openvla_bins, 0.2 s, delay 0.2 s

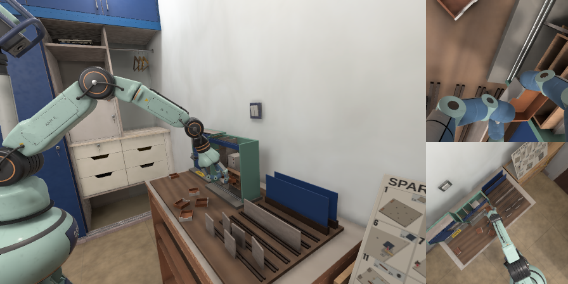R 25 161 831, 40 87 31, 85 -47 24, 38, tips 0 10 129, 32 17 148, -31 17 148. Base. Camera 476, -8 -97 -21

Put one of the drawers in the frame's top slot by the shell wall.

130 129 130 132 129 120 42 128 128 128 128 128 128 128 128 128 128 128 128
